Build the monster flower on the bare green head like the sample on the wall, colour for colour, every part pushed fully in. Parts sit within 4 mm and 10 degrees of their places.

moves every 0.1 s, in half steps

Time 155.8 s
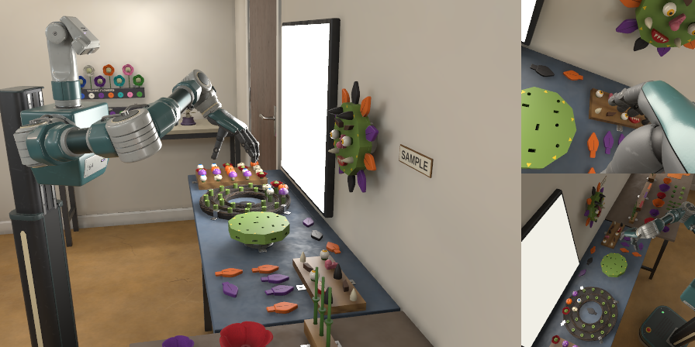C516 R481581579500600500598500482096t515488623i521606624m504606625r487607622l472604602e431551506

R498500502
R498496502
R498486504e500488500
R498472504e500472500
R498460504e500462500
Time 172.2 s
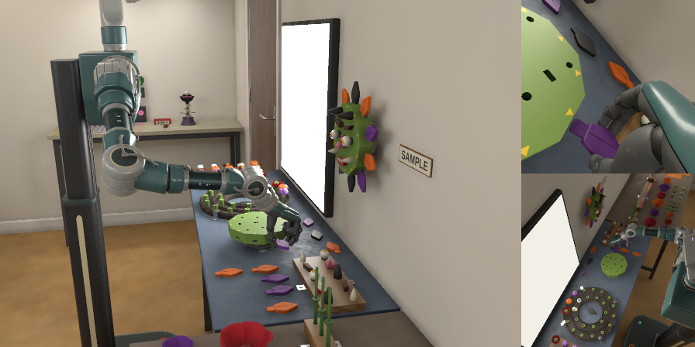C516 R515639562499600500587501549032t515522624i523569626m506569625r490543556l478542551e417576527

R496498506
R494500510
R492500510
R494498508
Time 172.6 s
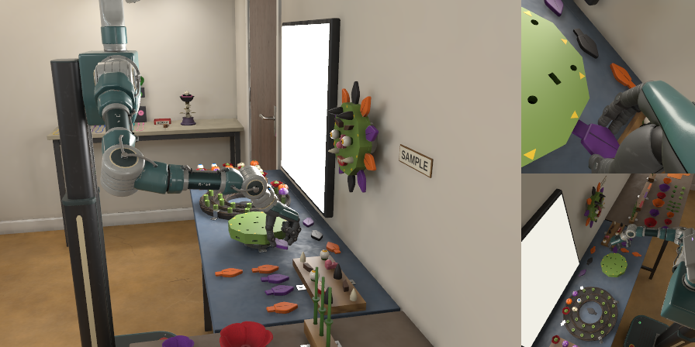C516 R514639564499600500587501549032t515522624i523569626m506569625r490543556l478542551e417576527

R494498508
R494498508
hold
R496498504
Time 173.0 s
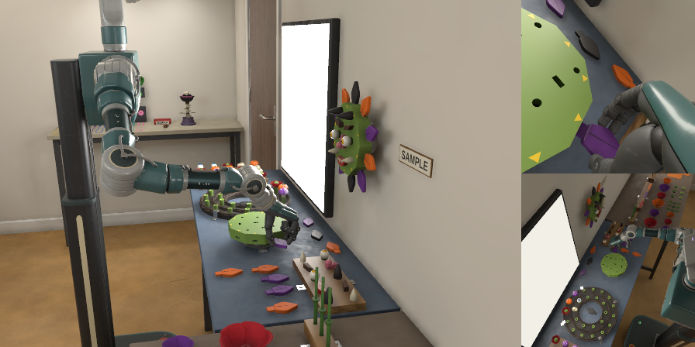C516 R513639565499600500587501549032t515522624i523569626m506569625r490543556l478542551e416576527

hold
hold
R494498510
R490498518
R488498520
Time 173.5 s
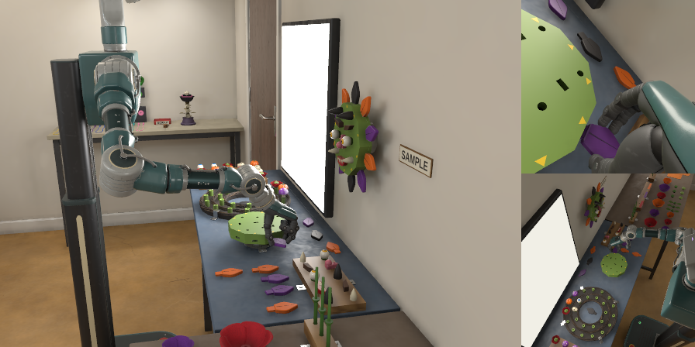C516 R512639567499600500587501549032t515522624i523569626m506569625r490543556l478542551e416576527

R490498516
Rt500514497i500492498
R496498504
hold
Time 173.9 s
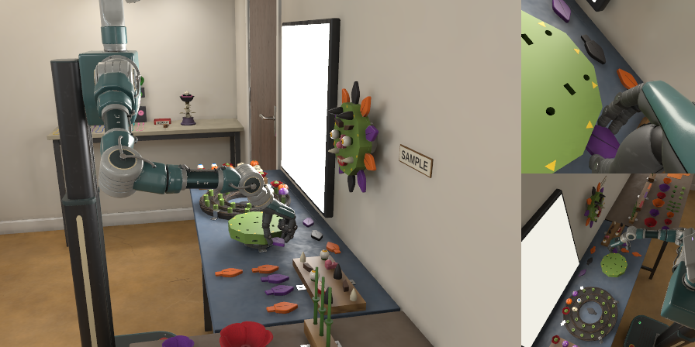C516 R512639568500600500587501549032t515522624i524569625m506569625r490543556l478542551e416577527

hold
Rt500507499i499497499m500496499
R496496504t501500500i499500500m500499500
Rt500499500i500501500m500501500
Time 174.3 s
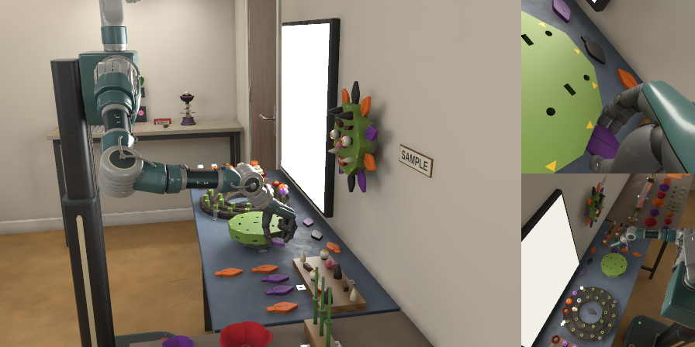C516 R512639568500600500587500549033t514521624i524569625m506569626r490543556l478542551e415577527

Rt500499500i500502500m500502500
Rt500498500i500502500m500502500
Rt500498500i500503500m500503500
Rt500492500i500509500m500509500r500500503l500499503
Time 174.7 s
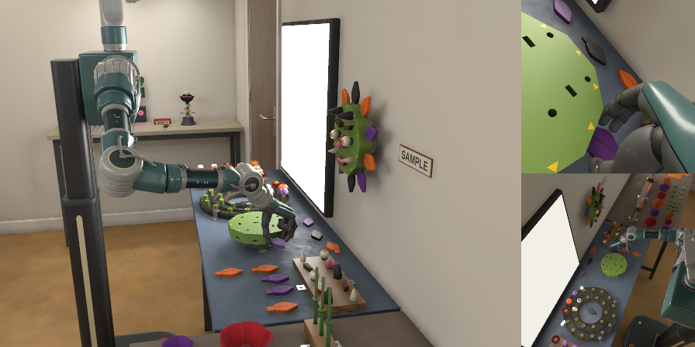C516 R511639569499600500587501549038t514519624i524571625m506572626r490543556l478542551e416577527

Rt501488500i500514500m500514500r500499504
R498490502t501490500r500498507l501498506
R500478504l500499503
R514464512500504500500t500499500r500500504
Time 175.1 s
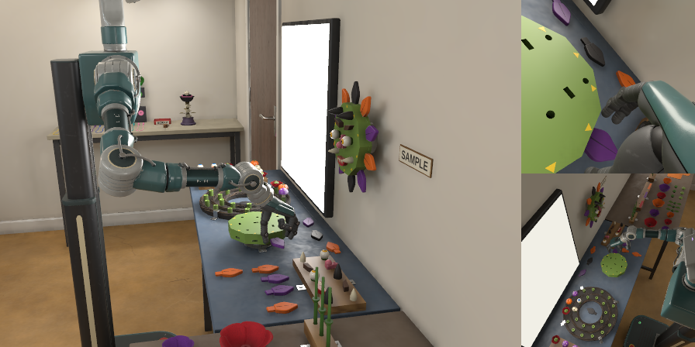C516 R511637569499600500587501549062t515508625i524585626m506585626r490541562l479540556e416576526

R532456524500506500500r500500502l500500502
R560460544500512500500r500500502
R584470560498518500500
R594484572498520500500r500500502l500500502
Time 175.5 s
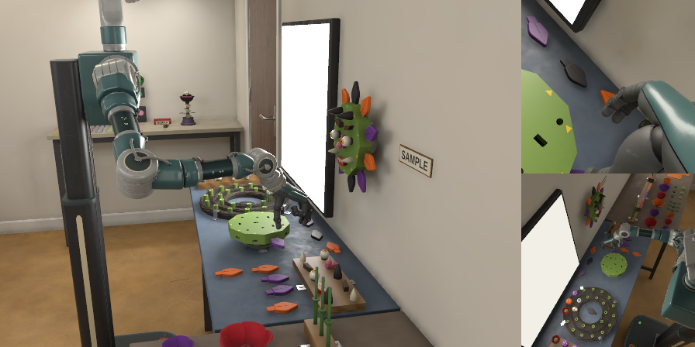C516 R524629577499600500591501541062t515508625i524585625m506586626r490541565l478540558e427581534

R590498576500522498500r500499501
R574518574500524498500
R554536570498524498500
R534556564498524498500
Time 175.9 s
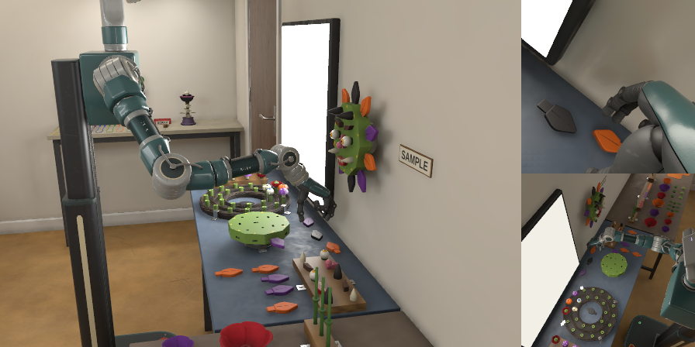C516 R541633592499600500597501525062t515509625i524585625m506586626r490540566l478540559e442588553

R518568560500522498500
R506566548500518498500
R500552536500514498500
R498528518
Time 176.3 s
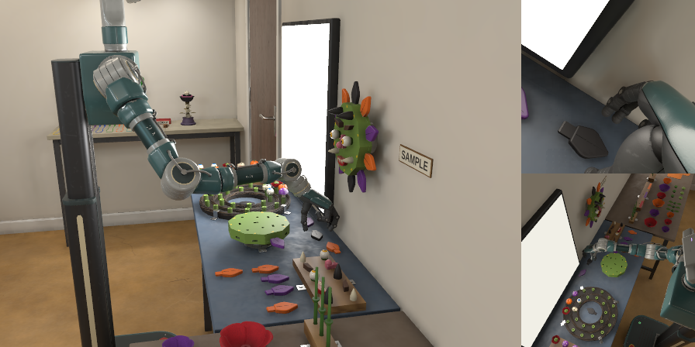C516 R544646603499600500599501512062t515509625i524585625m506586626r490540566l478540559e444594565

hold
R498500500
R496500502
R496502502t500502500i500497500m500497500
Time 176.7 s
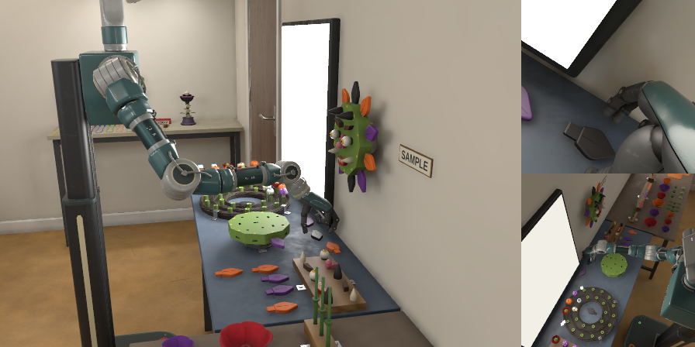C516 R544647603500600500599500511062t515509625i524585625m506586626r490540566l478540559e444594566

R496512502498502500500t500508500i500492500m500491500
R498524502t500511500i500488500m500488500
R498518502t500511500i500488500m500487500
Rt500510500i500489500m500489500
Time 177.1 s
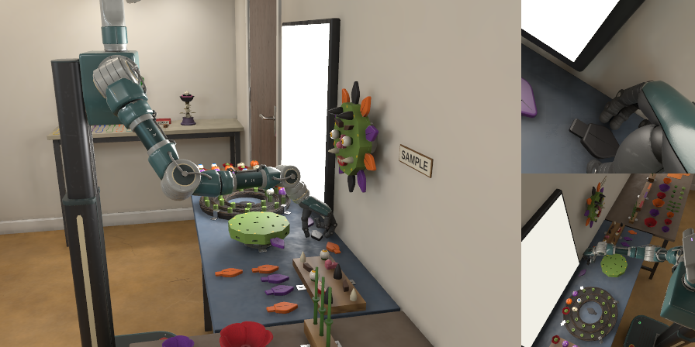C516 R544651604500600499599500510041t515518625i524574626m506574626r490540566l478540559e443595568

Rt500509500i500494500m500494500
Rt500499500i500496500m500496500
Rt500503499i499497499m500497499
Rt501509497i499495498m500495497r500500497l501500498
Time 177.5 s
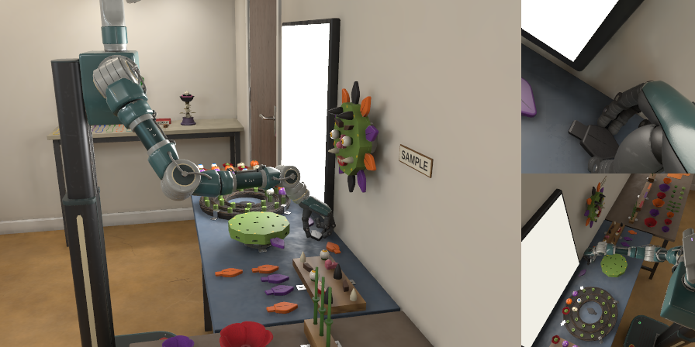C516 R544651603500600499599500510034t515520625i524569626m506568626r490540566l478540559e443595568

R498488502t502516496i499494498m500494497
R496474502r500500497l501501497
R492454500500504500500i499493499m500493498r500500497
R482442498500508500500t501514497r500500497l500500498
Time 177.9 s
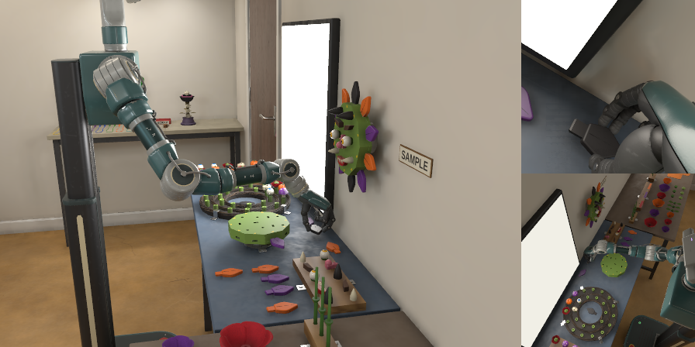C516 R543644603500600499600500508032t515522624i524569625m506569625r490540562l479540556e443595566

R456432492500522500500r500500497l500500498
R424428484500538500500i499492498r500500497l500500498
R396432480500554500500
R378440476500564502500r500501497l500501498
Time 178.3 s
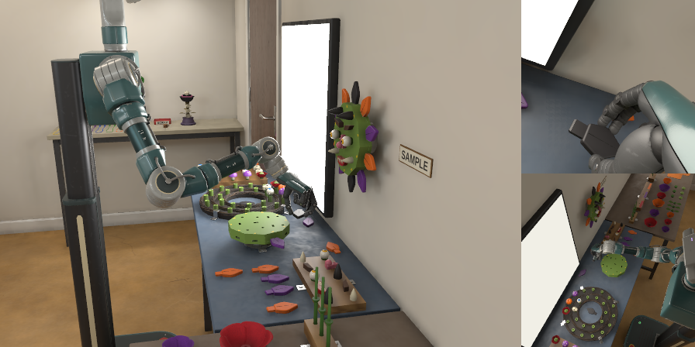C516 R526630600500600500597500477032t515522624i524569625m506568625r490540559l479540554e434598561

R370458474500568502500
R370476472500570502500
R370490474498570502500r499501499l500501498e432528514
R372496474498568502500e432526516
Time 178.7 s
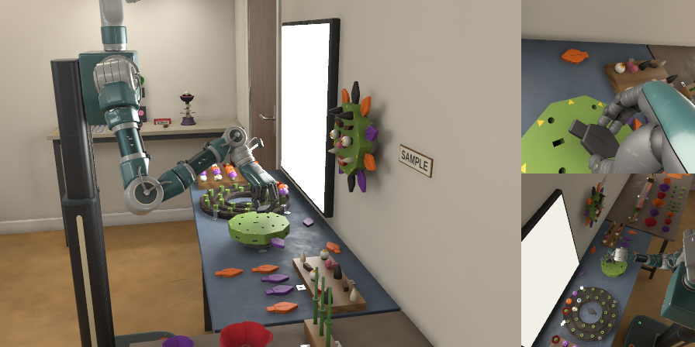C516 R498625593501600500574500433032t515522624i524569625m506568625r490541557l478542552e419604562

R388500478498558502500
R406502482500550502500t500514497r500502499e430532554
R414502484500546502500e410542608
R406508484500550504500e394536636
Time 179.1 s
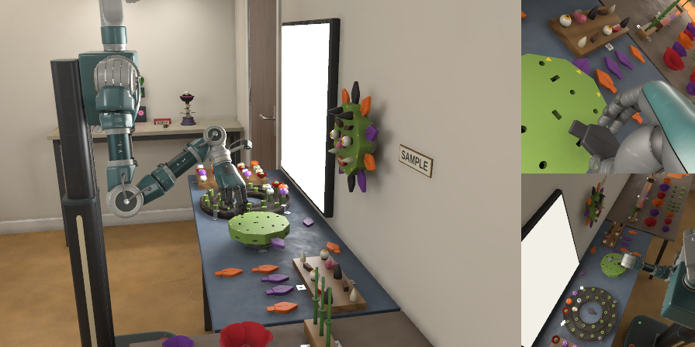C516 R478625589501600501544501410032t515522624i524569625m506568625r490543556l478542551e402612574

R398516482498552504500e396518624
R418536484496542502500e414502578
R448554488498526502500
R476562494498512502500
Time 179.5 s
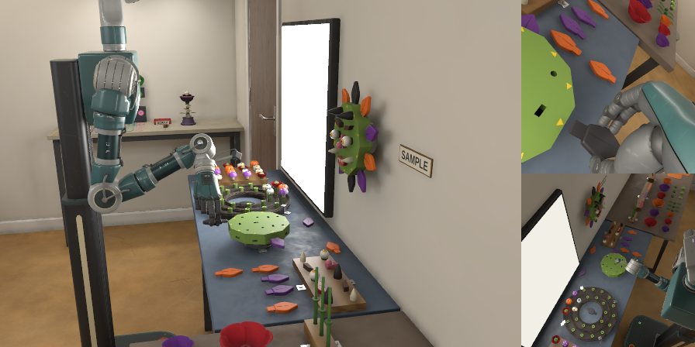C516 R463633586499600501520501402032t514522624i524569625m506568625r490543556l478542551e383613592

R492556500
R498534504500502500500
R498512504
hold
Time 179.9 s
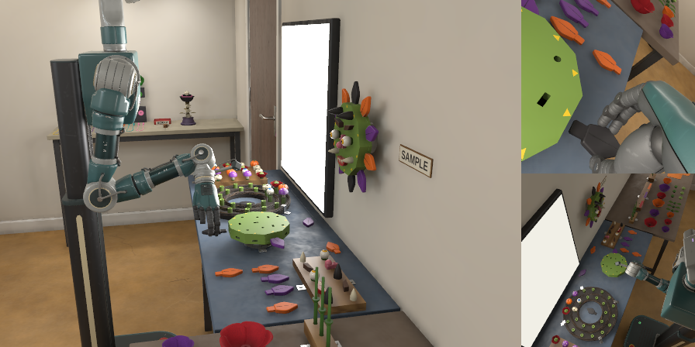C516 R463639586499600500518500402032t514522624i524569625m506568625r490543556l478542551e380613593

hold
R504500502500500498500
R510502504500502496500
R510502504t502514497
R508500504
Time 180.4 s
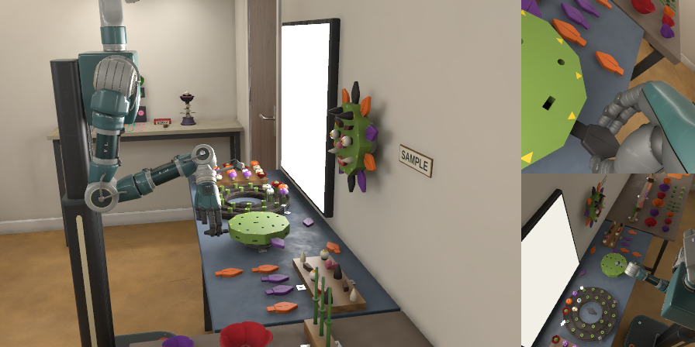C516 R465640586501600501517500402032t514522624i524569625m506568625r490543556l478542551e381613593

R508500502
R506500502
hold
R500498502
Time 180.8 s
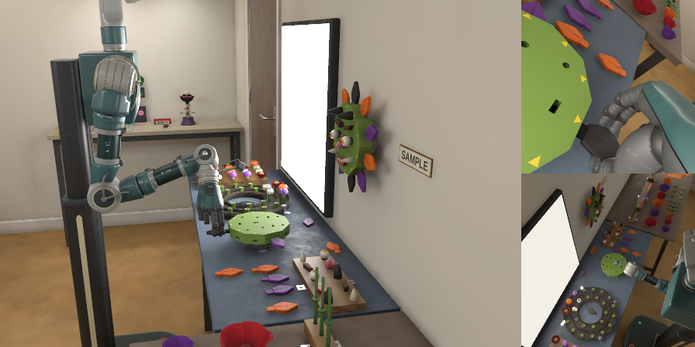C516 R466640586501600500517500402032t515522624i524569625m506568625r490543556l478542551e382613594

hold
hold
R508500504
R518500506
R520498506
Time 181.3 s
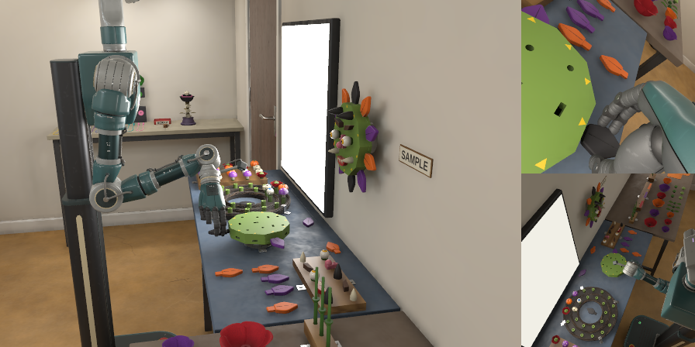C516 R468640587501600500517500402032t515522624i524569625m506568625r490543556l478542551e384613594

R514500504
hold
R502498502500500498500
hold
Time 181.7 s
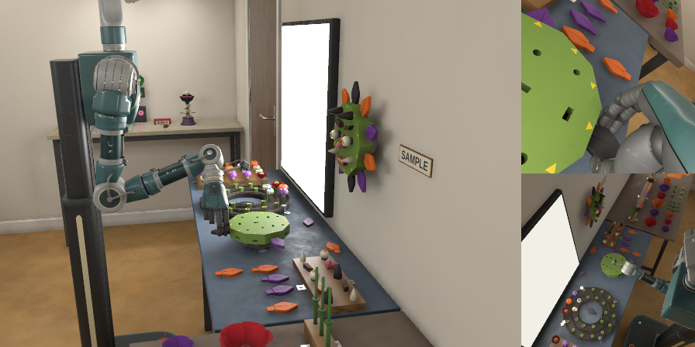C516 R470640587501600500517500401032t514522624i524568625m506568625r490543556l478542551e386614595

hold
R502498502t502511498i499495499m500495499
Rt501504500i500498500m500498500
Rt500499500i500501500m500501500
R502498502t500499500i500501500
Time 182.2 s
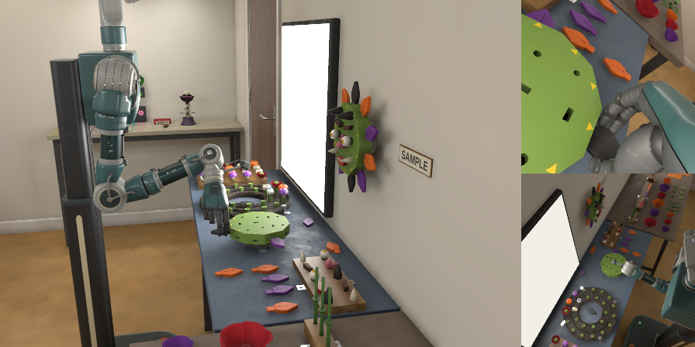C516 R470640587501600500517500401034t514520624i524569625m506570626r490543556l478542551e386614595

Rt500498500i500502500m500502500
Rt500498500i500503500m500502500
Rt501495500i500507500m500507500r500499501l500499501
R498496500t501495500i500507500m500507500r500499502
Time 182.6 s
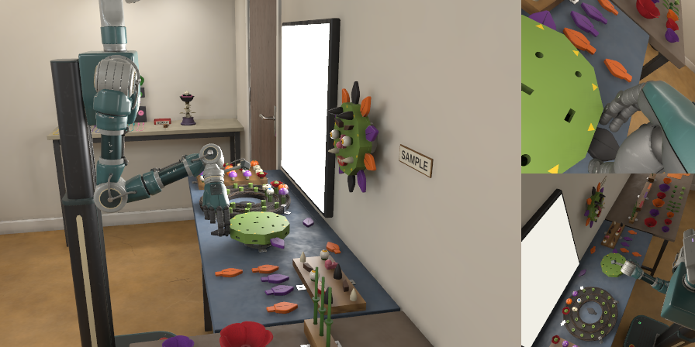C516 R471640587501600501517500402043t514517624i524574625m506574626r490542556l478542551e386614595

R498488500t501497500r500498506l501498505e504500492
R500478500r500499504l501499503e510500490
R510460488i500501500l501498506
R522446470r500498503
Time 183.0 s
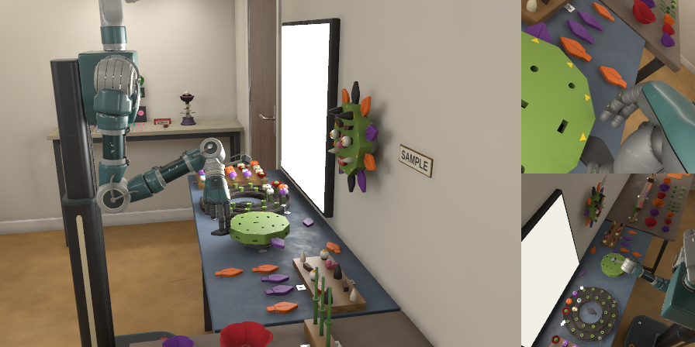C516 R472633585501600500517500402048t515515624i524578625m506578626r490541561l479539556e389614593

R542446444500502500500r500498504l500499504
R560456422500504500500
R570476408500504502500r500500502e578494456
R574494402498504500500r500501501e570490450
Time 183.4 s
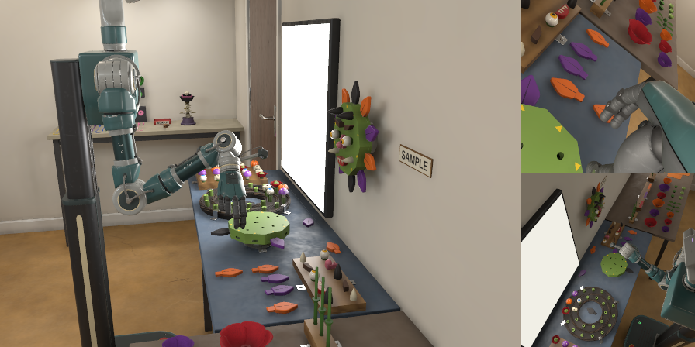C516 R486626568500600501515501401048t515515624i524578625m506578626r490539565l478539559e404613587

R574518400498504500500r500501501e560488454
R572542400498504500500r500501501e552486460
R572564402e548482464
R570576406498504498500e548480468
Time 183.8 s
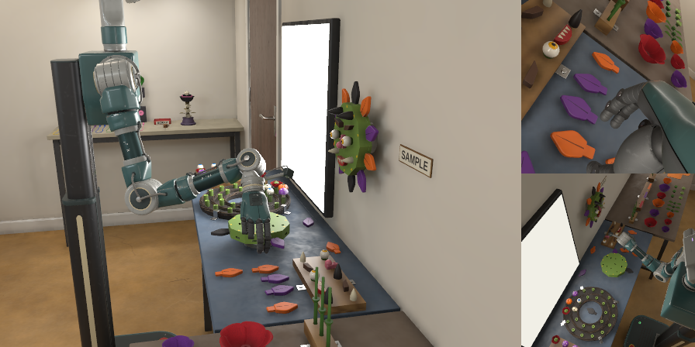C516 R502636546499600500512500401048t515515624i524578625m506578626r490540566l478539559e416610578

R558572420
R544558438500502498500
R522532468
R506510492
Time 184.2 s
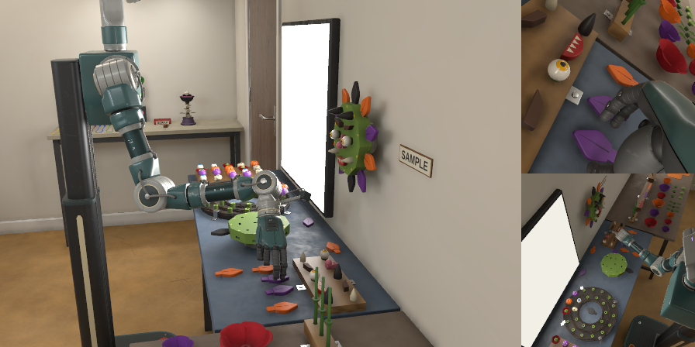C516 R510646535500600501510501401048t515515624i524578625m506578626r490540566l478539559e424607574

R498500502498500498500
hold
Rt500501500
R498508504498502500500
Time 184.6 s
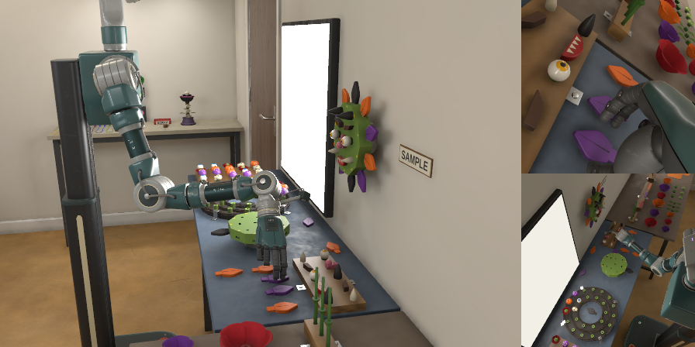C516 R510646535500600500510500401048t515515624i524578625m506578626r490540566l478539559e424607574

R498514504
R498516504498502500500
R498514502
R498508502
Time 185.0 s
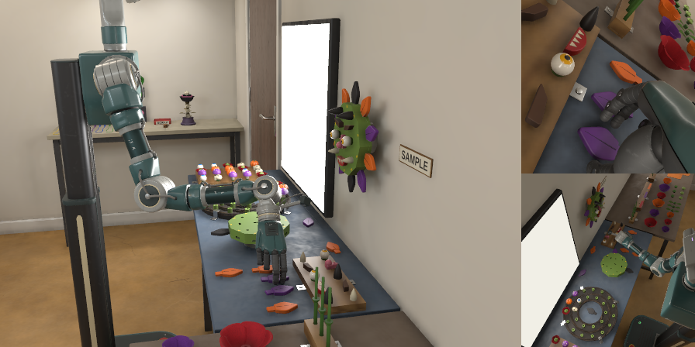C516 R510650535500600499509499400048t515516624i524578625m506578626r490540566l478539559e424607575

hold
hold
R496502502t500503500i500497500m501497500
Rt500508500i500492500m501491500
R498502500502500500500t500502500i500499500m500499500
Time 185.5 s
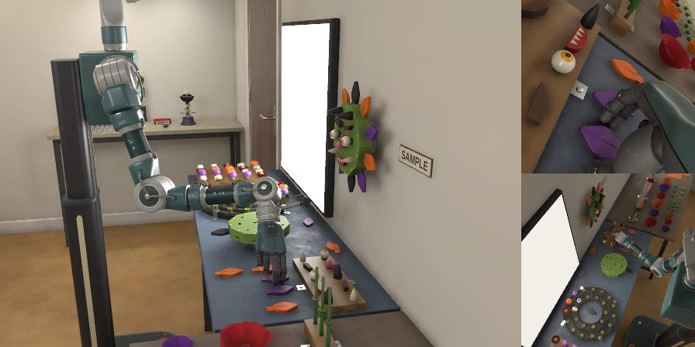C516 R510651535500600499509499400042t515518624i524575625m507575626r490540566l478539559e424607575

R498500500t500506500i500497500m500497499r500500499
Rt500502500i500496500m500496500r500500501
R498496502t500504500m500495500
R498488502t500501500i500495500m500498500r500500501
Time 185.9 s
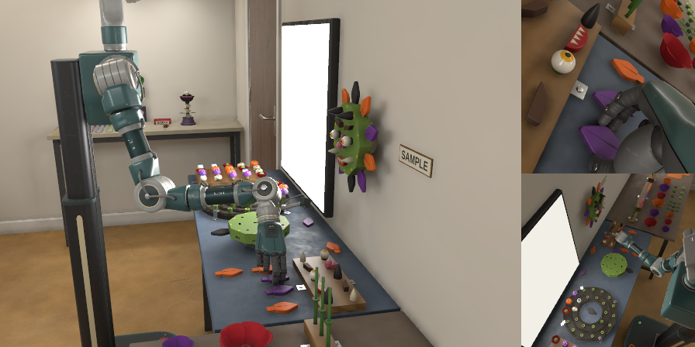C516 R510651535500600500509500400034t515521624i524571626m507571626r490540566l478539559e424607575

R498478504t500505499i500499499r500500499
R496460516500494500500t501511498i499497499m500497498r500500497l501501498
R496446536500486500500t501516497i499495499m500494498
R492436566500472500500t501514497i499494499r500500497l501501497
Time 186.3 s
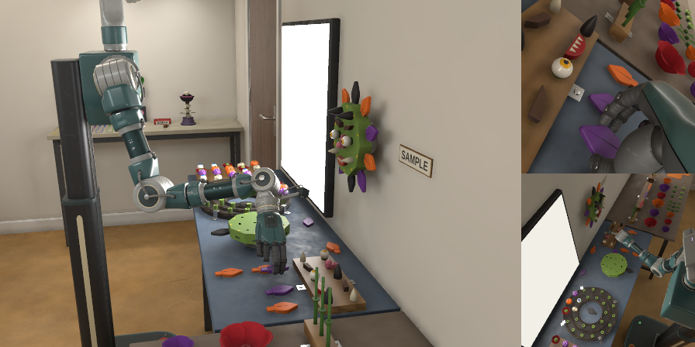C516 R510643538500600500514500401032t515524624i524571625m506571625r490540564l479540558e423608575

R490434592500462500500t501514497i499492499m500492498r500500497e470510504
R488440610500454500500i499492498r500500497l500500498e470510504
R488452620500450500500r500500497l500500498e472510508
R488468624500448500500r500500497l500500498
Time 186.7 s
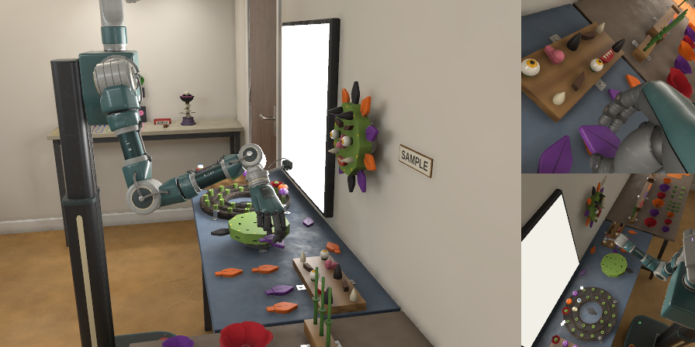C516 R508631561500600500545499411032t515524624i524570625m507571625r490540561l479540555e417610577

R488482624500448500500
R488494624502448500500r500501497l500501498
R488498624502448500500
R486500622502448500500e488504508
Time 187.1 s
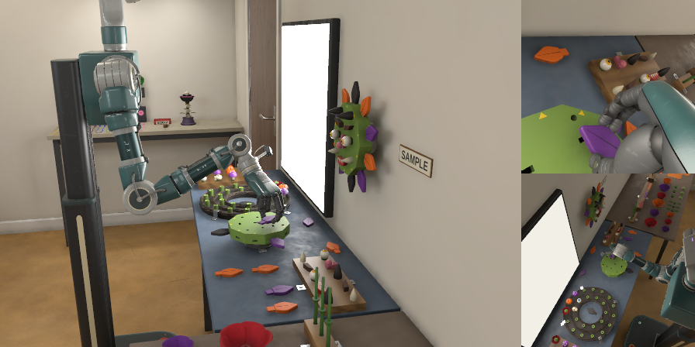C516 R505629587500600500575499434032t515524624i524570625m507571625r490541558l479541553e412612581

R488498622502448500500r499501499l500501498e500498494
R488498622500450500500e510496492
R488500620500450500500e518494492
R490502610502454500500r500501499e518498498
